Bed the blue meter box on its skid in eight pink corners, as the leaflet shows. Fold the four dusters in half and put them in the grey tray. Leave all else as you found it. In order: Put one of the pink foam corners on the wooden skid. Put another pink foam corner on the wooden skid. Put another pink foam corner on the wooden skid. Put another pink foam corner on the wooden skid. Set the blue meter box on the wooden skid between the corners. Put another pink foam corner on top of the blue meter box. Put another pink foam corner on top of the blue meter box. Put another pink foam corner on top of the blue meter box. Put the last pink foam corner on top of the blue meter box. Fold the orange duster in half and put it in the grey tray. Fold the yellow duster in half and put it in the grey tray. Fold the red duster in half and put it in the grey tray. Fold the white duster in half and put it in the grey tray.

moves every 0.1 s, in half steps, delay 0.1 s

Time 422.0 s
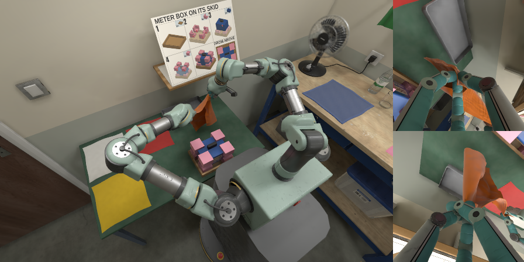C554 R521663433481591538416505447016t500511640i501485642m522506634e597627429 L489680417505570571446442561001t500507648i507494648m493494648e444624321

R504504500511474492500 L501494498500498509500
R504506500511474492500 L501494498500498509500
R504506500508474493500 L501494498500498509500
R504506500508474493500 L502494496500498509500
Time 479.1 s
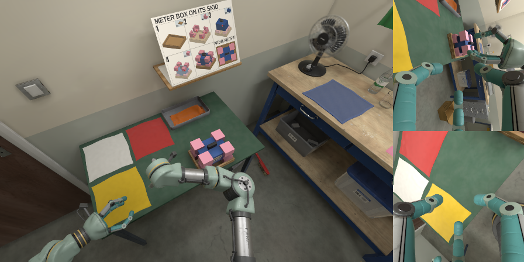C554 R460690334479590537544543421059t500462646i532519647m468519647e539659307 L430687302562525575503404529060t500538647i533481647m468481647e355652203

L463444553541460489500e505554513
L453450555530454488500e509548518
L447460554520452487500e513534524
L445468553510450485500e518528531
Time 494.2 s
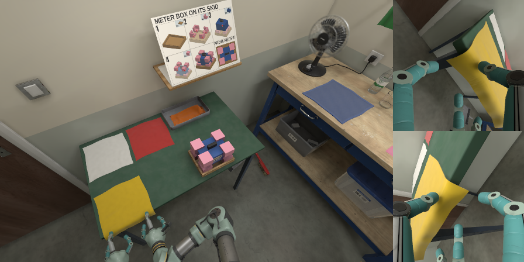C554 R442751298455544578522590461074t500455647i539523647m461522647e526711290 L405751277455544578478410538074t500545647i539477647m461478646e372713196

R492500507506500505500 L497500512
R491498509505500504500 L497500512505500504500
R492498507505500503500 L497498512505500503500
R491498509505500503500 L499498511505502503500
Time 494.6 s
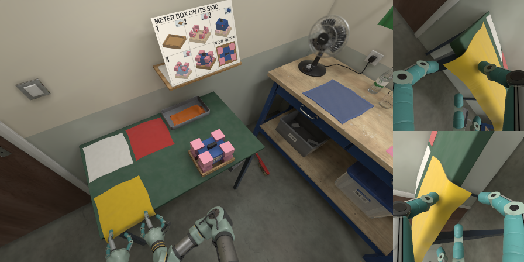C554 R441751300454540579520591465074t500455647i539523647m461522647e525711290 L404752279454541579480409535074t500545647i539477647m461478646e373713197

R492500507505500503500 L497498512505502503500
R493498510505500503500 L497498512505500504500
R493496510505500503500 L497496512505500503500
R493496510505500503500 L497496510505500503500
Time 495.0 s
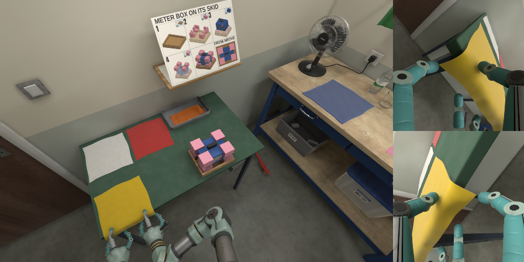C554 R439752302454537580518593468074t500455647i539523647m461522647e524711290 L403752282454537580482407533074t500545647i539477647m461478646e373713198

R494498508 L497498510505500503500
R495498506503500504500 L498498508
hold
hold
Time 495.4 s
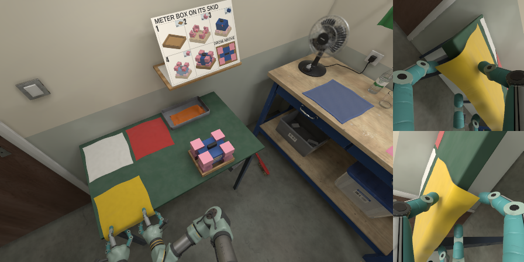C554 R438752304453535581517594470074t500455647i539523647m461522647e523711290 L403752284453534581483406530074t500545647i539477647m461478646e374712199

hold
hold
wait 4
R501494498t500502499i497498499m503498499 L499494497t500498500i497502500m503501500
R502490496501500498500t500508499i490494498m510494498 L498490495t500494499i493504499m507504499
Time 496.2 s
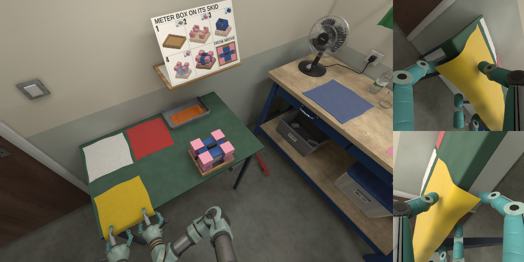C554 R438751304453534581516594470073t500455646i538522647m462522647e523711290 L403751284453534581483406530074t500545647i539478647m461478646e374712199

R503488495t500502500i498498500m502499500 L496488494t500499500i499500500m501500500
R504486495t500509499i489494498m511494498 L499486493t500496499i495503499m505503499
R507488495t500501501i500500501m500500501 L500486491t500499500i499500500m501500500
R510488494t500503500i496498500m504498500 L503486490t500496500i494503500m505503500
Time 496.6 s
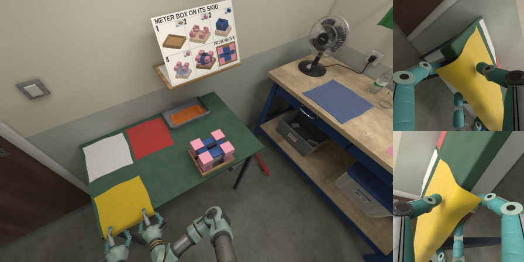C554 R438750303453534581517594470054t500463646i530517645m470517645e524711290 L402749283453534581483406530063t500540646i534480646m466480646e373712198

R511488492t500499501i503502501m496502501 L503488488t500501501i500500501m499500501
R511488492t500501500i499500500m501500500 L503490488t500497500i496503500m504502500
R509488491t500504499i495497499m505497499 L502490487t500497500i499501500m502501500
R508488493t500504500i498499500m502499500 L502488487i496503499m504502499
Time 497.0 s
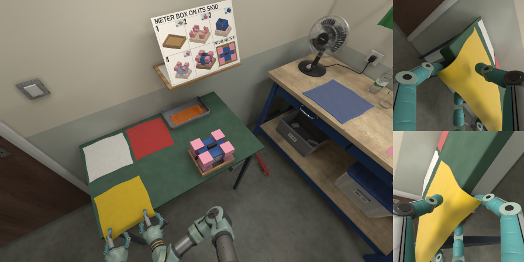C554 R440748302453534581517594470054t500464646i530518646m470517646e525711290 L402748281453534581483406530057t500538646i531482646m469482646e372712197

R508488493t500506499i494496499m506496499 L501488489i498501500m501501500
R509488495t500501501i500499501m500500501 L501488489t500499500m501501500
R509488495t500502500i497498500m503498500 L500488491t500495499i495503499m505503499
R509488495t500510497i487493495m513493495 L500488491t500496500i496502500m503502500
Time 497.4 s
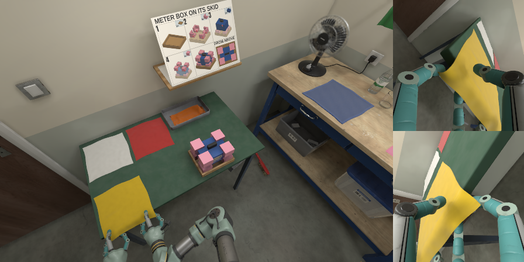C554 R441746301453534581517594470047t500467646i527515646m473515646e527711290 L402746279453534581483406530052t500535646i528484646m471483646e371712195

R509488495t500502500i499500500m501500500 L500488491t500496501m503502501
R506488496t500507498i492495497m508495497 L500488491t500497501i497502501m502501501
R507488499t500498502i503502503m497502503 L499486493t500496501i497502501m503502501
R505488498t500501500i498499500m502499500 L498486495t500495500i496502500m504502500
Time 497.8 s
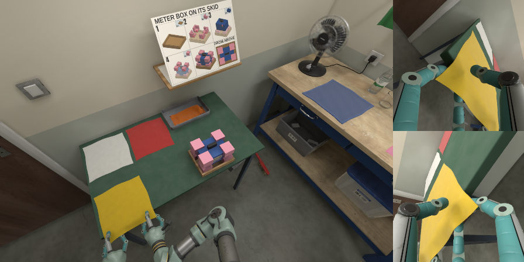C554 R442744301453534581517594470031t500474645i519511644m481511644e528711290 L402744278453535581483406530043t500530647i524486647m474485647e371712194

R506486501t500509497i489494496m510494496 L497486496t500494500i496502500m504502500
R504486500t500503501i498499501m502499501 L497488496t500498499i498501499m502501499
R504486502 L497488496t500495498i494504498m506504498
R504486502t500499503i502501504m498501504 L496486498t500495500i496502500m504502500
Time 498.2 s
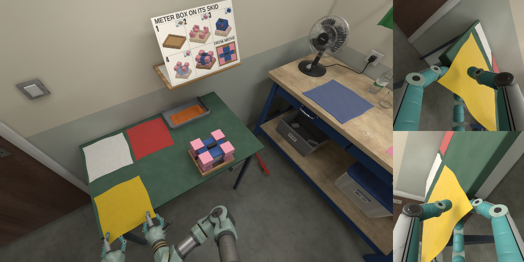C554 R443743301453534581517594470025t500477646i517510645m483510645e529710291 L401743277453534581483406530033t500525646i520488646m478487646e370711194

R505486504t500503501 L496484498t500496501
R505486504t500503499i497498499m503498499 L496484500t500497501i498501501m502501501
R503488504t500502500i499499500m501499500 L496488500t500499500i499501500m501501500
Rt500502500 L498492499502500501500t500495498i494504498m506503498
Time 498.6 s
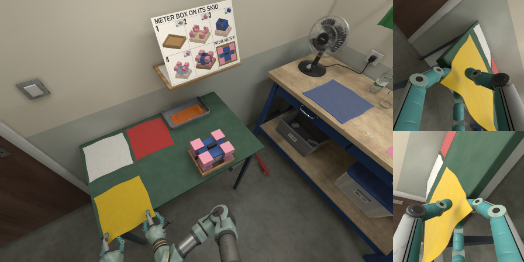C554 R444741302453534581517594470022t500480646i516509646m484509646e530709291 L400740277453534581483406530025t500520647i517490646m482489646e369710194

Lt500499500i500501500m500500501
L501498498t500497499i497502499m503502499
Lt500501501i502499501m500500501
hold
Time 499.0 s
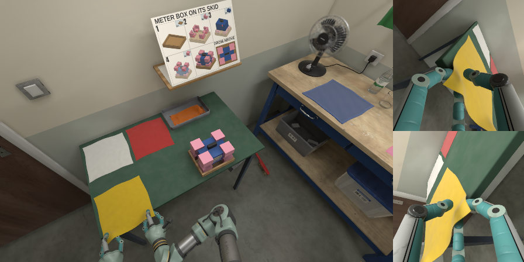C554 R444740302453534581517594470022t500481647i516509647m483510647e530709291 L400740277453534582483406529019t500518646i515492646m484491646e369710193

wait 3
Rt500505500i495497500m505497500 Lt500495500i496502500m504503500
hold
Rt500505500i495497500m505497500 Lt500495500i496502500m505503500
Rt500505500i494497499m505497499 Lt500495500i496502500m505503500
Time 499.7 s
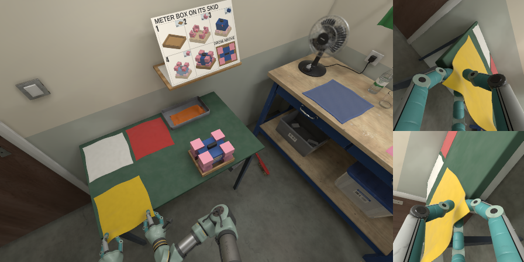C554 R444740302453534581517594470013t500485647i512507647m487507647e530709291 L400740277453534582483406529014t500515647i513493647m487493647e369710193

Rt500505500i495497500m505497500 Lt500495500i496502500m505502500
Rt500505500i495497500m505497500 Lt500495500i496502500m505503500
Rt500505500i495497500m505497500 Lt500495500i495502500m505503500
Rt500506499i494497499m505497499 Lt500494500i495503500m505503500
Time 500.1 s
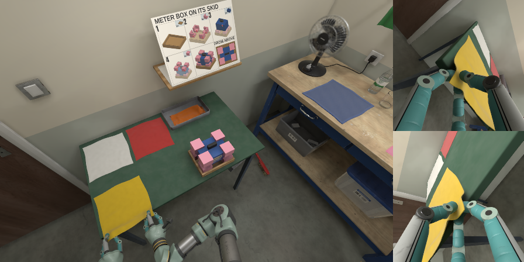C554 R444740302453534581517594470003t500490647i508505648m492505647e530709291 L400740277453534582483406529005t500510647i509494647m491495648e369710193

Rt500507499i493496499m506496499 Lt500493499m507504499
Rt500503498i493495498m507495498 Lt500497498i494504499m508505498
Rt500507497i493495496m507495496 Lt500494498i496503498m506504497
Rt500511495i489492493m512493493 Lt500490496i492506495m510507494
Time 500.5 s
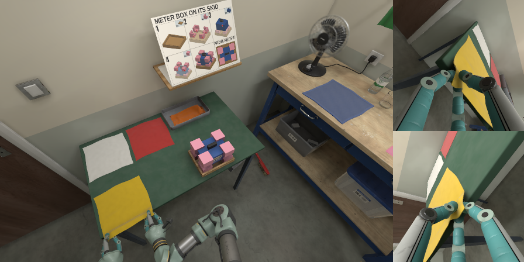C554 R444740302453534581517594470001t500490649i505504649m493504649e530709291 L400740277453534582483406529002t500509649i507495649m493495650e369710193

Rt500514494i487491491m515492491 Lt500487494i488508492m514509490
Lt500487493i487509492m515511490
Rm514491491
hold
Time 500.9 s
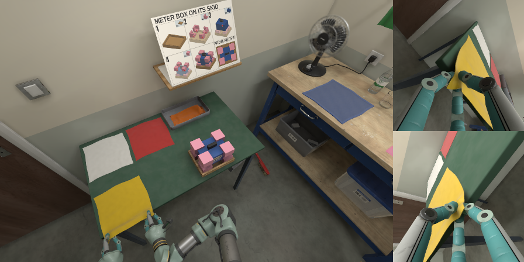C554 R444740302453534581517594470000t500491648i504505649m493505649e530709291 L400740277453534582483406529001t500508648i505493648m494494649e369710193

Lt500487494
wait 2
R499490502 L499490502
R496480507 L496480507
R490466515 L492466516e491478518
R487456522 L489456523e489470523
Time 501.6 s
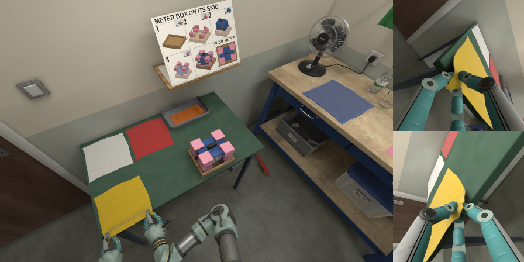C554 R443738304453534581517594470000t500491648i504505649m493505649e529708292 L400738279453534582483406529001t500508648i505493648m494493649e368708194

R481444531502500501500 L484444532e487462527
R479434539 L481434540e489458528
R476428544504500502500 L478428545502498501500e488454530
R474428548 L476428549
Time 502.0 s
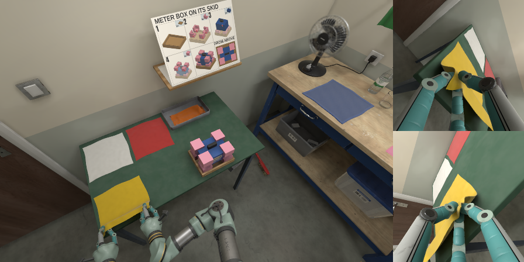C554 R439727310453533582517594471000t500491648i504505649m493505649e527701297 L396727286453534582483406529001t500508648i505493648m494493649e366701199

R474430549504500502500 L475430550504500502500
R473430551504500502500e486436529 L475432552504500502500
R475432552504498502500 L475432552504500502500
R475430552504500502500 L476432553504500502500
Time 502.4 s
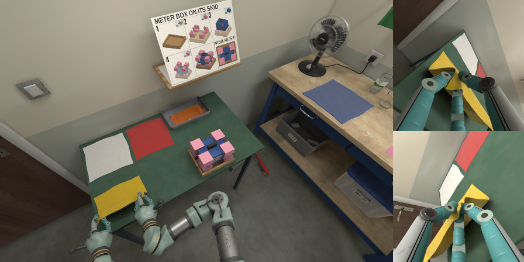C554 R434715320452531582516595473000t500491648i504505649m493505649e525690301 L391715295452531582484405527001t500508648i505493648m494493649e364693204

R475430552504500502500 L476430553504500502500
R475430550503500504500 L475430552505500503500
R477428547505498504500 L477430547505500503500
R482428540505500503500 L482426540505500503500e498450523
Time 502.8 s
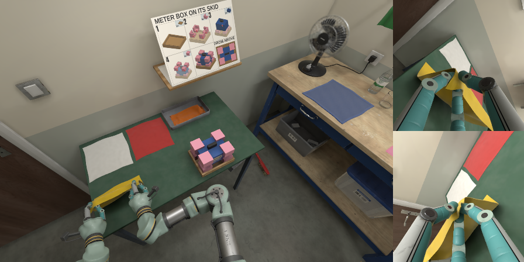C554 R429703330452529583514596475000t500491648i504505649m493505649e523680304 L386703305452529583486404525001t500508648i505493648m494493649e363684209

R488422530507500504500 L490422531507500504500e498450521
R495420520509500504500 L494420522509500504500
R502422510510500507500 L502424510511500505500
R505432503511500505500 L505430503511500505500
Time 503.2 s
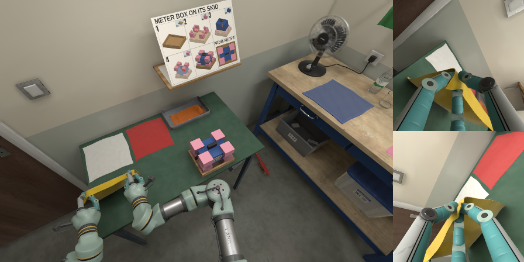C554 R427689335451523584512597480000t500491648i504505649m493505649e523673306 L385689310451523584488403520001t500508649i505493648m494493649e363676212

R505442498509500504500 L508440497508500506500
R506452496507500504500 L505452498506500505500
R504464495505500504500 L504466497
R504476497 L504476497504500502500
